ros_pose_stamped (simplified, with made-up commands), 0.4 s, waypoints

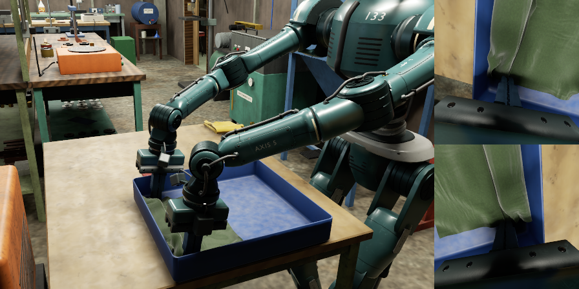R 621 -105 19, 15 -1 -99, 99 -6 15, 2. L 642 162 19, 17 -1 -99, -98 8 -17, 2. Base. Camera 891 757 518, -43 -83 -37, -89 45 2
right_pose: {position: {x: 0.6208, y: -0.1049, z: 0.0189}, orientation: {x: 0.725, y: 0.685, z: 0.052, w: 0.058}}
right_gripper: {position: 0.0017}
left_pose: {position: {x: 0.6415, y: 0.1624, z: 0.0193}, orientation: {x: -0.675, y: 0.733, z: -0.061, w: 0.057}}
left_gripper: {position: 0.0017}
base: {forward: 0.0000, left: 0.0000, turn_left: 0.000}

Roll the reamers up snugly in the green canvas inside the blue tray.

right_pose: {position: {x: 0.6248, y: -0.1119, z: 0.0179}, orientation: {x: 0.726, y: 0.682, z: 0.052, w: 0.068}}
right_gripper: {position: 0.0029}
left_pose: {position: {x: 0.6452, y: 0.1632, z: 0.0192}, orientation: {x: -0.675, y: 0.732, z: -0.064, w: 0.068}}
left_gripper: {position: 0.0029}
